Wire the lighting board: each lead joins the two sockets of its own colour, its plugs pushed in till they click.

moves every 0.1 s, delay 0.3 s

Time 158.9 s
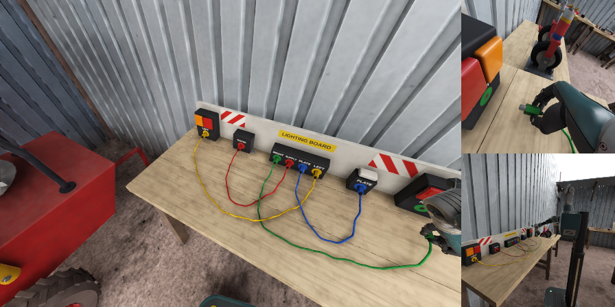C546 R664643294510597523577507437014t515532624i524562625m506561624r490543556l478542551e623561224

hold
hold
R505499510
R511500519
R513500523
R511500520t502516495i498490497m500495498
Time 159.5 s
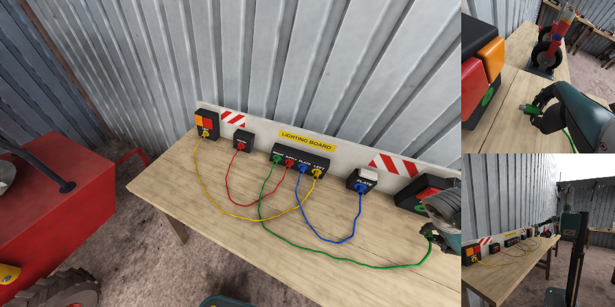C546 R665643294510597523578507437014t515532624i524562625m506561624r490543556l478542551e623561227

R509499516t502515495
R508499513
R506499511
R504499509
R502499507
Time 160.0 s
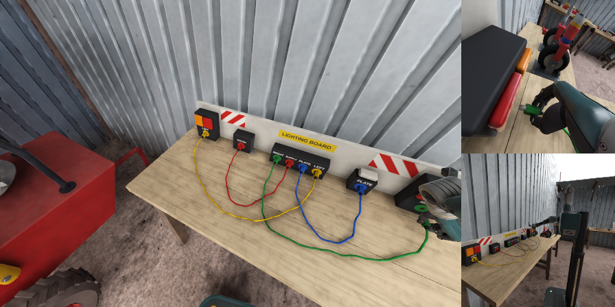C546 R671643305510597523577507437014t515532624i524562625m506561624r490543556l478542551e622563237

R502499505
R501498505498500501500
R501496506496500502500t502516495
R501496508494500503500t503519493i498489496m500493497
R501496508495500503500t504521492i498487495m500492496
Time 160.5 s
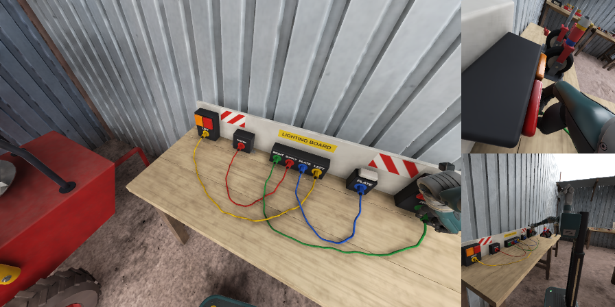C546 R674644309510597522577507437014t515532624i524561625m506561624r490543556l478542551e620564242

R500497508497500502500t506522492m500491496
Rm500490496
hold
hold
R496499503
